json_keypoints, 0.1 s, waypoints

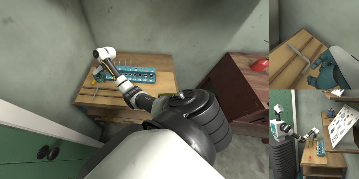R 547 -186 95, -19 4 -98, 60 79 -8, 8, tips 15 30 124, 15 63 125, 6 44 74, -10 41 66, -21 39 59. Base. Head -43 55. Camera 45 -52 658, 42 -38 -82, -68 -74 0
{"arm": {"points": [569.3, -191.1, 213.1, 538.5, -197.4, 96.5, 555.5, -175.0, 94.2], "thumb": [14.8, 30.1, 124.5], "index": [15.3, 63.1, 125.2], "middle": [6.2, 43.5, 74.2], "ring": [-9.6, 40.5, 65.9], "little": [-21.1, 39.2, 59.5]}, "base": [0.0, 0.0, 0.000], "head": [-0.745, 0.966]}

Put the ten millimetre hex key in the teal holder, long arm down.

{"arm": {"points": [590.4, -167.2, 203.3, 544.3, -168.4, 91.6, 562.8, -147.6, 87.3], "thumb": [15.6, 30.3, 124.2], "index": [15.1, 64.4, 125.8], "middle": [6.0, 43.5, 74.0], "ring": [-9.7, 41.0, 65.4], "little": [-21.6, 40.0, 58.9]}, "base": [0.6, 0.3, 0.000], "head": [-0.744, 0.964]}
